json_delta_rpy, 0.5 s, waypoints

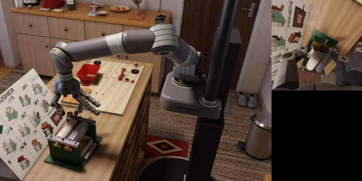R 538 359 146, 0 0 -100, -94 -35 0, 36, tips 0 -31 176, 30 125 157, 0 29 178, -30 124 158. Base. Camera 37 1229 877, 19 -82 -53, -97 -25 4

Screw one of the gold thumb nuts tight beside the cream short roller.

{"arm": {"position": {"x": -0.5, "y": -1.8, "z": 2.8}, "rotation": {"roll": 0.0, "pitch": 0.1, "yaw": 50.2}, "thumb": {"thumb_x": 0.0, "thumb_y": -0.6, "thumb_z": -0.3}, "index": {"index_x": 0.0, "index_y": -0.1, "index_z": 0.1}, "middle": {"middle_x": 0.0, "middle_y": 0.8, "middle_z": -0.2}, "ring": {"ring_x": 0.0, "ring_y": 1.1, "ring_z": -1.1}}, "base": {"forward": 0.2, "left": 0.0, "turn_left": 0.0}}
